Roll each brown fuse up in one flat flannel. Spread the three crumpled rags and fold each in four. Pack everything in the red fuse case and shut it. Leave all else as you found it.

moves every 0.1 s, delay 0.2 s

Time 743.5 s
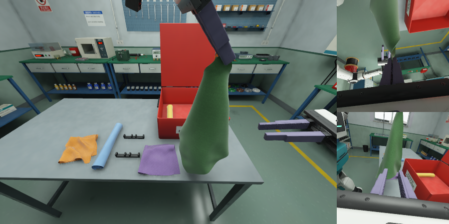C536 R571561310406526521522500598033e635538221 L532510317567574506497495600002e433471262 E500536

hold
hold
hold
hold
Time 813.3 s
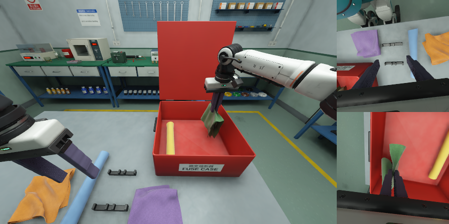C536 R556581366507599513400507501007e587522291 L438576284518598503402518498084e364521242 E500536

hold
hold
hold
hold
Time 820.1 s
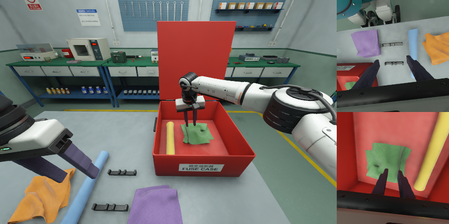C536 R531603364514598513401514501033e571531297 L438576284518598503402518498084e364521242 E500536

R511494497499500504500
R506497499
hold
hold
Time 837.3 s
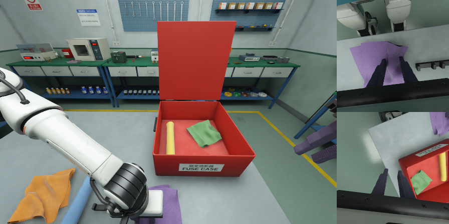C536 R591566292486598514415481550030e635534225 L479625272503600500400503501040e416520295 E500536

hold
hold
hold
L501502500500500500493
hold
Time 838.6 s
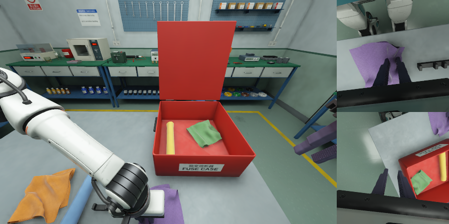C536 R591566292486598514415481550030e635534225 L481625272504600500400504501022e417521295 E500536

L504502499500500498493
L504502500
L504502500500500498493
L505502500500500497493
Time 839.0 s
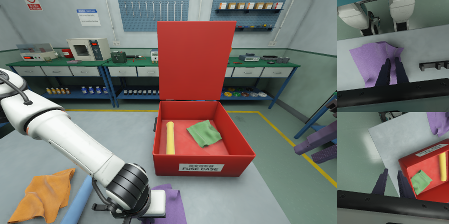C536 R591566292486598514415481550030e635534225 L482625272506600500400506501015e417521295 E500536

L505502500500500496493
L504502500499500495500
L503502500499500496500
hold
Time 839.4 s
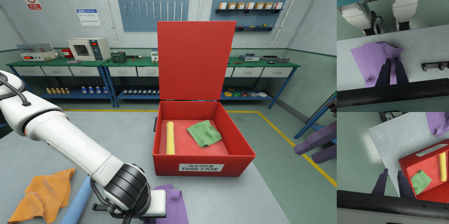C536 R591566292486598514415481550030e635534225 L483625272511599500401511501014e414522295 E500536

hold
L501502500500500499500
hold
hold
hold
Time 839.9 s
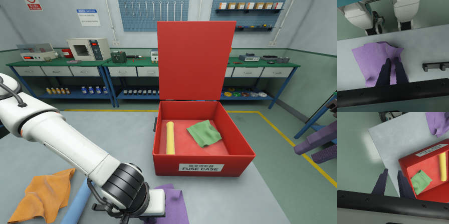C536 R591566292486598514415481550030e635534225 L484625272512599500401512501013e413522294 E500536

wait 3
L501501500
L501499500
L501497500
L501494500
L501492501500500501500
L502491503500500502500
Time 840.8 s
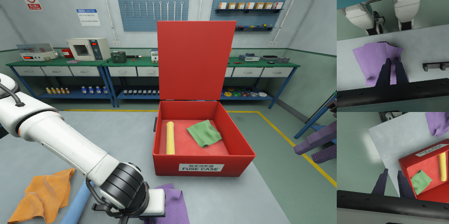C536 R591566292486598514415481550030e635534225 L484623272513599500401513501013e413521294 E500536

L503489506500500504500e509487501
L504487508500500505500e515484500
R500500500 L505487508500500505495e515487500
L505488508500500505500
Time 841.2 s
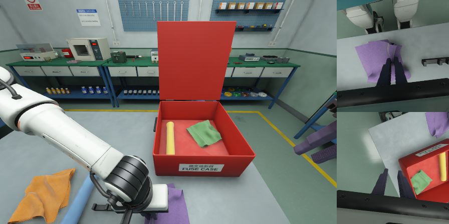C536 R591566292487598514415481550030e635534225 L485618274507600500400507501004e417516294 E500536

L504490508500500505500
L504492506500500504500
L502495503
hold
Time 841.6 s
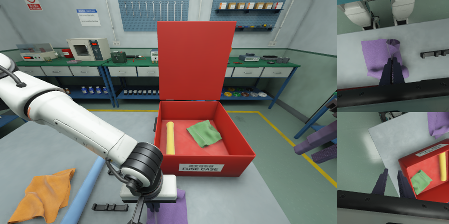C536 R591566292487598514415481550030e635534225 L487614277500600500400500501003e422513294 E500536

R500500500
hold
hold
hold
hold
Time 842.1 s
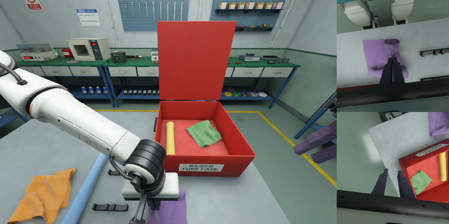C536 R591566292486598514415481550030e635534225 L487613277500600500400500501003e422513294 E500536

hold
L500500499
hold
L501500499
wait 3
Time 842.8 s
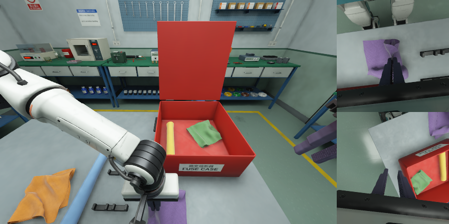C536 R591566292486598514415481550030e635534225 L488613277500600500400500501003e422513294 E500536

L498504497
L496508494500500499500
L495510492
L495510493500500499500
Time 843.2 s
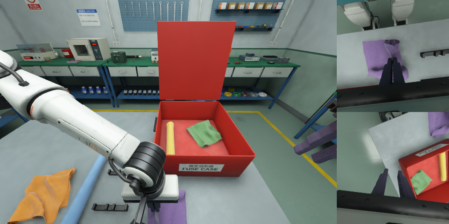C536 R591566292486598514415481550030e635534225 L487615275501600500400501501003e422514294 E500536

L495511492500500498500
L495511492500500498500
L496511494500500498500
L498510497500500498500
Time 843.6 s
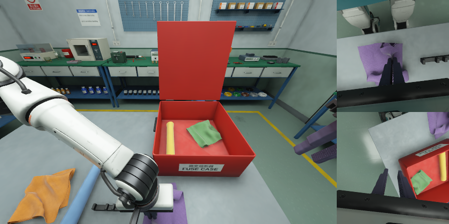C536 R591566292486598514415481550030e635534225 L484620272503600500400503501003e421517295 E500536

L499509498500500497500
L499508499500500496500
L499508500500500495500
L499508500500500496510
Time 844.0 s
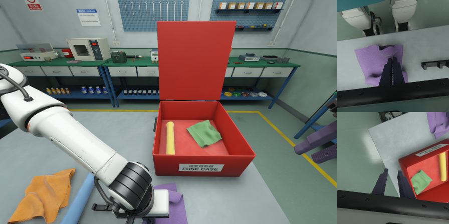C536 R591566292486598514415481550030e635534225 L484623271508600500400508501003e417520295 E500536

hold
hold
L500505501500500500500
hold
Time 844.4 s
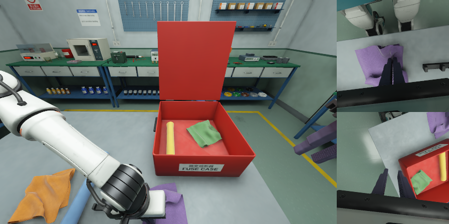C536 R591566292486598514415481550030e635534225 L484624271512599500401512501004e414521294 E500536

hold
L499504500500500501511
L497504501500500503500
L494504501500500504511
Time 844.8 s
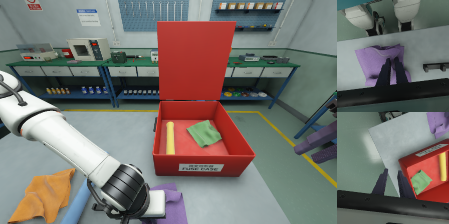C536 R591566292486598514415481550030e635534225 L484624271512599500401512501023e415521295 E500536

L493504501500500504500
L493504500500500504510
L492504500500500503500
L492504500500500502511
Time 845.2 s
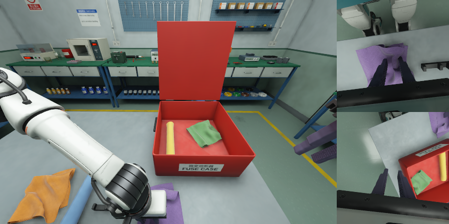C536 R591566292486598514415481550030e635534225 L482624271506600500400506501043e417520295 E500536

L492504500
L493504500500500501510
L493504500500500501500e500498499
L492504500500500501510
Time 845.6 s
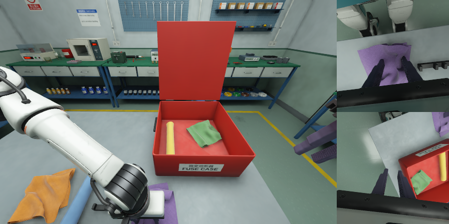C536 R591566292486598514415481550030e635534225 L480625271504600500400504501063e417520295 E500536

L492503500
L493503500
L493503501500500500500
L493503501
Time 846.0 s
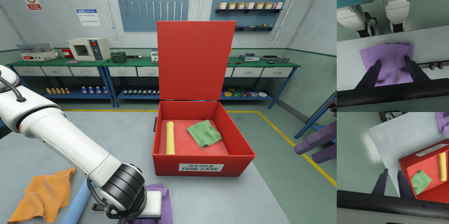C536 R591566292486598514415481550030e635534225 L477624271502600500400502501072e416518294 E500536

hold
hold
hold
L498501500
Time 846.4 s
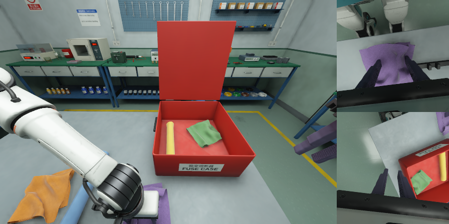C536 R591566292486598514415481550030e635534226 L476625271502600500400502501072e414518294 E500536

L498498500
L499495500
L500491501
L501487503
L501483505499500501500
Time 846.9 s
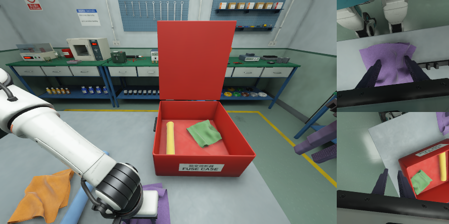C536 R591566292486598514415481550030e635534225 L475623271502600500400502501073e413516293 E500536

L502479509498500501500
L503476512498500501500
L503475513498500501500
L503476513497500501500
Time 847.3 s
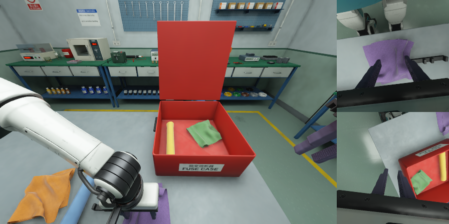C536 R591566292486598514415481550030e635534225 L476615274501600498400501501073e410511290 E500536

L502479512
L502484509499500501500e499490496
L501491505
hold
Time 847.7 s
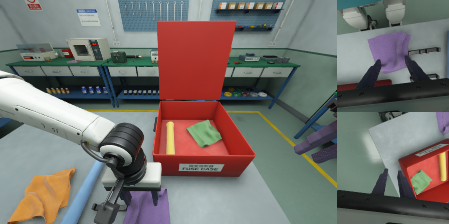C536 R591566292486598514415481550030e635534225 L477605279500600495400500501073e408507287 E500536

hold
hold
hold
L500502500500504500500
L500503500500508499497
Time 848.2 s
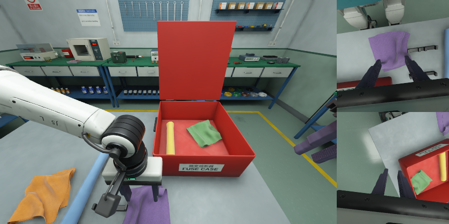C536 R591566292486598514415481550030e635534225 L477603280500600495400500501073e409507287 E500536

L501503500500511499500
L501503499500513499500
L500503500500514500500
L500503500501514500500
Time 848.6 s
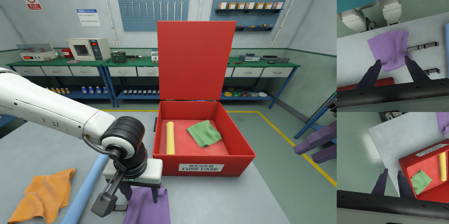C536 R591566292486598514415481550030e635534225 L478604280500600495401501514073e409508288 E500536

L501503500501515499500
L501503499500516499500
L500503500500517499500
L500503500501518499500e502501501
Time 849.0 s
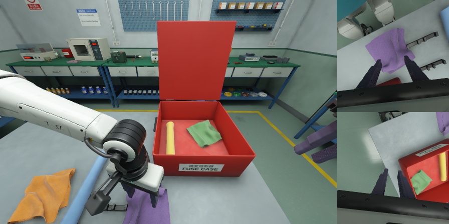C536 R591566292486598514415481550030e635534225 L478606280500600496407501536070e409510289 E500536

L501503499501518499497
L501504499501518500500
L500504500500518500497
L500504500500519499500
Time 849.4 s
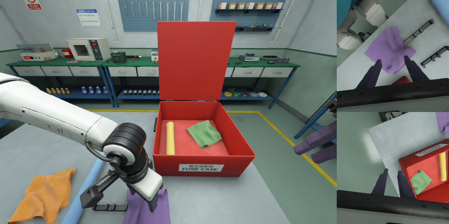C536 R591566292486598514415481550030e635534225 L478607280500600497420502560070e409512290 E500536

L501504500501519499500
L501504500501518500500
L501504500501517500500e503500501
L500504500501517499500
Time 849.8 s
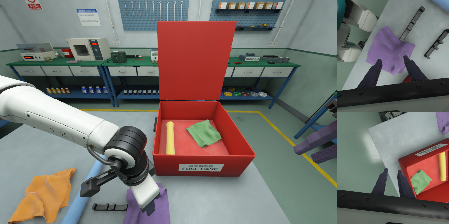C536 R591566292486598514415481550030e635534225 L478609280500600498441502581067e410514291 E500536

L500504499500517500500
L500505499500515500497
L501505500501514500497
L501505500501514500500
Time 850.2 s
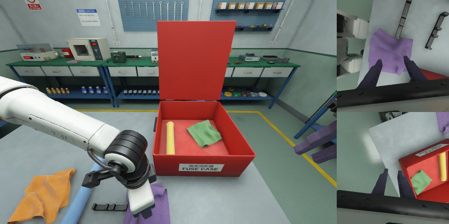C536 R591566292487598514415481550030e635534225 L478611280500600499464501593067e410515291 E500536

L500505500500513500500
L500506500500511500500
L500506500500509500500
L500506500500508500500
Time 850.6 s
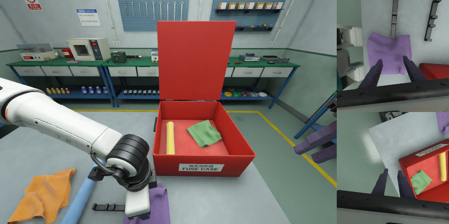C536 R591566292486598514415481550030e635534225 L479613280500600499484501599064e411517292 E500536

L500506500501507500500
L501506500501505500500
L500506500500503500497
L500507500500501500497e501502502
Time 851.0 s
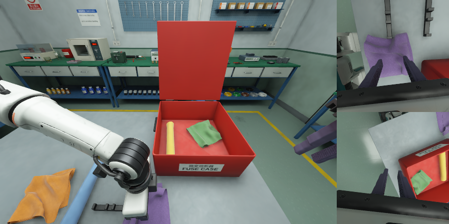C536 R591566292486598514415481550030e635534225 L479616279500600500496500600064e412518293 E500536

L500510500500500499497e502502501
L500511500500500500497e503505502
L500511500e504507503
L500510500500500500500
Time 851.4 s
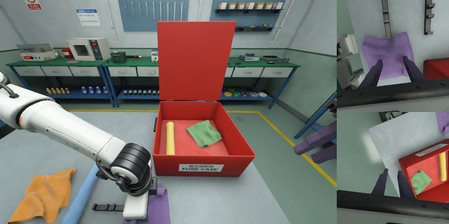C536 R591566292486598514415481550030e635534225 L479620279500600500498500600061e413520293 E500536

L500508500
L500506500
L500505500
L500504500
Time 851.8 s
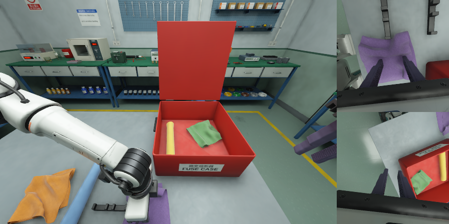C536 R591566292486598514415481550030e635534225 L479624279500600500498500600061e414522294 E500536

hold
hold
L500502500
hold
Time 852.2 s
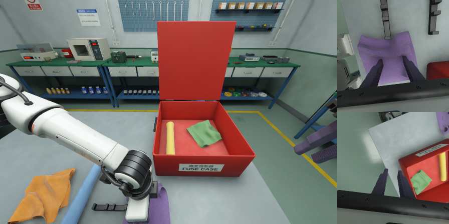C536 R591566292486598514415481550030e635534225 L479625280500600500498500600061e414523295 E500536

L502501498
L503501496
L504502493500501500500
L505502491
L507501490
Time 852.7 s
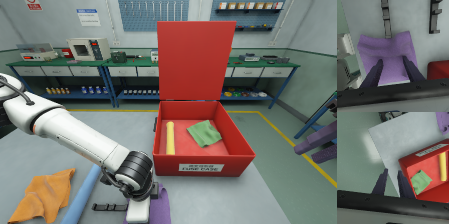C536 R591566292486598514415481550030e635534225 L480625278500600500498500600061e415523295 E500536

L507501489500501500500
L507502488
L507502488
L507501489499501500500
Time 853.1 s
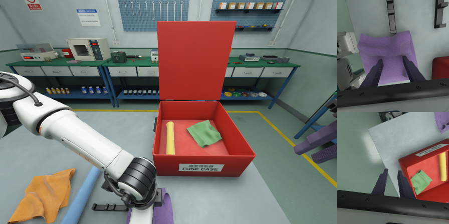C536 R591566292486598514415481550030e635534225 L483625274500600501499499600061e420524296 E500536

L507501490
L506502491500501500500
L505502492
L504501494
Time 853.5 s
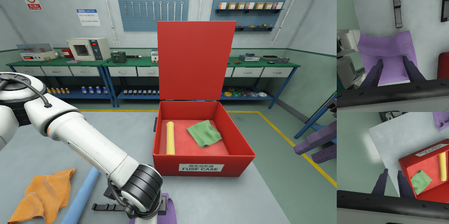C536 R591566292487598514415481550030e635534225 L485625270500600500500500600061e424525297 E500536

L502501495
L501500497
L500498498
L500495499
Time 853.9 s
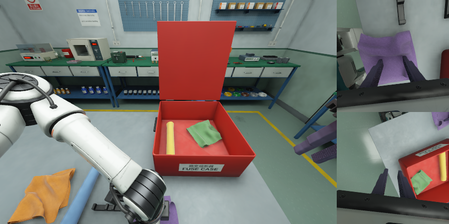C536 R591566292486598514415481550030e635534225 L487625268500600500501500600061e426525298 E500536

L500493500500500500503
L500492502500501500503
L500491503500500500505
L500489507
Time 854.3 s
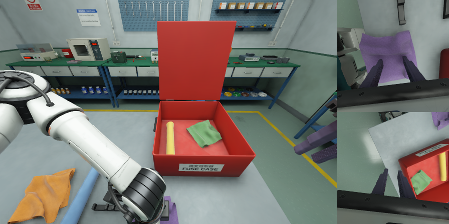C536 R591566292486598514415481550030e635534225 L487622268500600500501500600061e425523297 E500536

L500488511500500500505
L500488514
L500489514
L501490512
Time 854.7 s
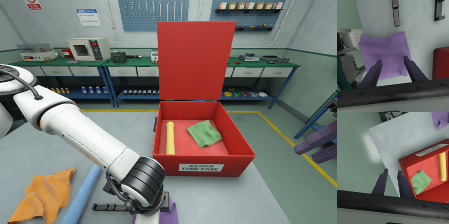C536 R591566292486598514415481550030e635534225 L487617273500600500501500600067e422520296 E500536

L500492510
L500496506e496495499
L500499502500500500503e500496499
hold
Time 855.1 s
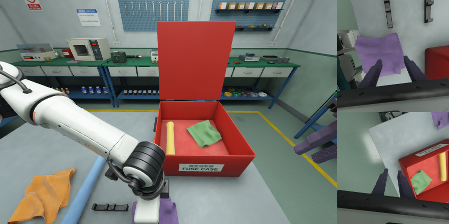C536 R591566292486598514415481550030e635534225 L487613277500600500501500600067e420518295 E500536

hold
hold
hold
hold
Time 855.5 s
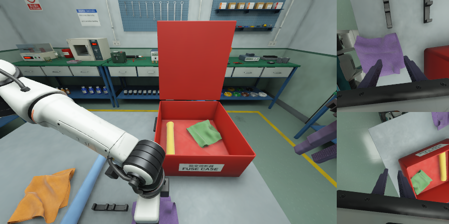C536 R591566292486598514415481550030e635534225 L487613277500600500501500600070e420517295 E500536

hold
L498507502499498500500
L497513505497495500497
L496515506496494500500
L496514506497495500500
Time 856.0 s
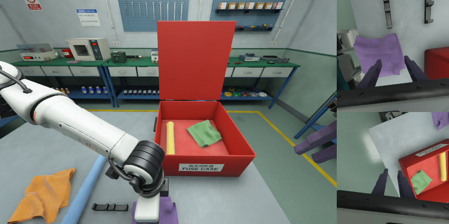C536 R591566292486598514415481550030e635534225 L486616278500600498498502600070e419519295 E500536

L498513503499497500500
L500512501
L500511500
L500509500
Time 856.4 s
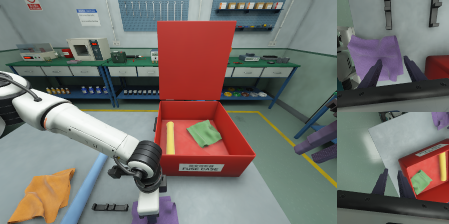C536 R591566292486598514415481550030e635534225 L485622279500600495493505600067e418524296 E500536

L500506500
L500504500
hold
L500501500
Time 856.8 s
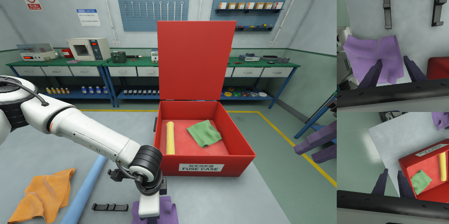C536 R591566292486598514415481550030e635534225 L485625279500600495493505600067e419526296 E500536

L500501500500500500495
hold
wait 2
L500501500500500500490
L500501498500500500490
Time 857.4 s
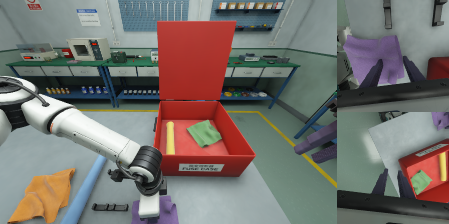C536 R591566292486598514415481550030e635534225 L485625279500600495493505600062e419526296 E500536

L500501497500500500494
L500501496499500500500
L500501496499500500493
L500501496
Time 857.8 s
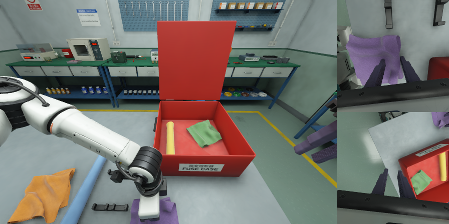C536 R591566292486598514415481550030e635534225 L485625278500600495493505600047e419526296 E500536

L500501496499500500493
L500501495
L500502496
L500501497499500500500
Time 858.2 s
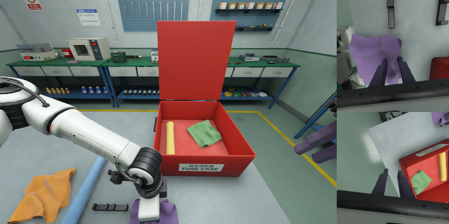C536 R591566292486598514415481550030e635534225 L485625277500600493493507600033e419526296 E500536

hold
hold
L500501498499500500493
L500501496499500500490
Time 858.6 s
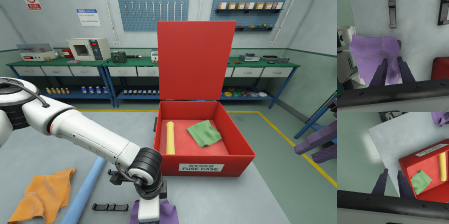C536 R591566292486598514415481550030e635534225 L485625276500600492493508599033e419526296 E500536

L500501495498500500490
L500501495498500500500
L500501494497500500500
L500501495496500499490
